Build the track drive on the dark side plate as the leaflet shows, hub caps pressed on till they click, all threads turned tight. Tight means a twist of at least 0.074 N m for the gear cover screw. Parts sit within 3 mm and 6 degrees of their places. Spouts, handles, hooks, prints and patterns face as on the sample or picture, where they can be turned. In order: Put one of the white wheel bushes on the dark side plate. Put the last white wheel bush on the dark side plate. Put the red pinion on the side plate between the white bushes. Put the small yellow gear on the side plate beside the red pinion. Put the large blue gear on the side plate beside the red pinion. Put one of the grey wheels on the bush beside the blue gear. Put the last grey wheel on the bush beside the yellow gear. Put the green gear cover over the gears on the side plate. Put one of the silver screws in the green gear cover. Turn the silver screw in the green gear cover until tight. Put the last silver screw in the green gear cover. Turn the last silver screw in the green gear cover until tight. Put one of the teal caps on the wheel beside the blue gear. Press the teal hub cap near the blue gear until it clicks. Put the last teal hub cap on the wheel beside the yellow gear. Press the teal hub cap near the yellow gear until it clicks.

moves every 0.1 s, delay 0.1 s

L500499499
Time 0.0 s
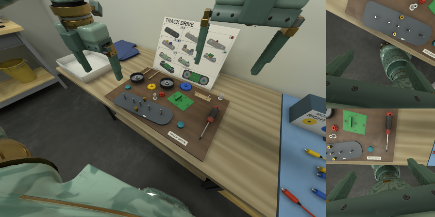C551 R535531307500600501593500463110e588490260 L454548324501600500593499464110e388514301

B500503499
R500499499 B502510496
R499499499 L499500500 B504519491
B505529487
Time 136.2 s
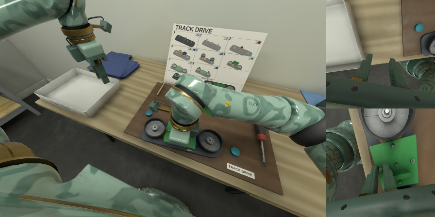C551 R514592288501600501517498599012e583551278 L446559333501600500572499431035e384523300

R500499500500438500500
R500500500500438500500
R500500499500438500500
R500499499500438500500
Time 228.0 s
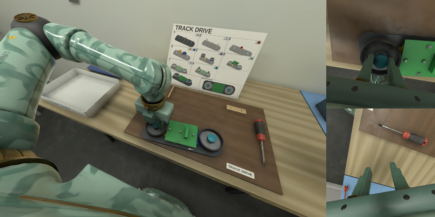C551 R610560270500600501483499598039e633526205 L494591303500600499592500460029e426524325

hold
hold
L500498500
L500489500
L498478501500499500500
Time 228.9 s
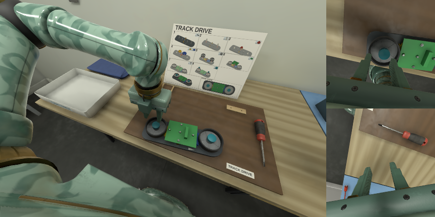C551 R610560270500600501483499598039e633526205 L490577304500600500595500469039e420514321

L451468531499472500500
L446476534499471501500
L444484535500471501500
L444490535500471501500
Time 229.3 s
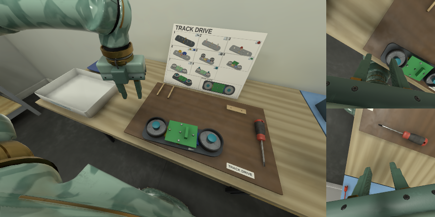C551 R610560270500600501483499598039e633526205 L472563317501600499600499506039e399511310

L449495531500471501500
L457497526500472501500
L469499519500477501500
L480499513500483501500
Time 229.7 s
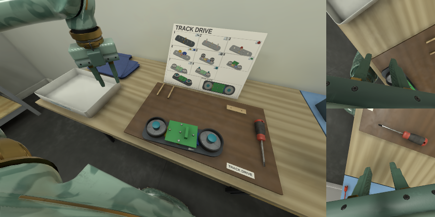C551 R610560270500600501483499598039e633526205 L452560329502600499589499545039e386517300

L490500507501490501500
L496500502
hold
hold
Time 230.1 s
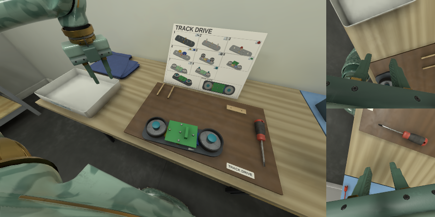C551 R610560270500600501483499598039e633526205 L447560333502600500581499559039e384518298

hold
hold
hold
hold
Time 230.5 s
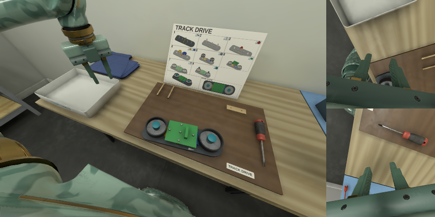C551 R610560270500600501483499598039e633526205 L447560333501600500581499559039e384518298

hold
hold
hold
hold
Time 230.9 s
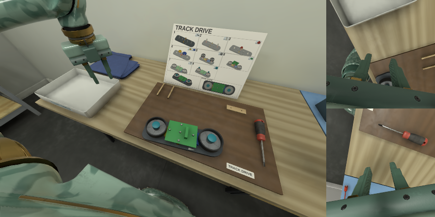C551 R610560270500600501483499598039e633526205 L447560333501600500581499559039e384518298

done
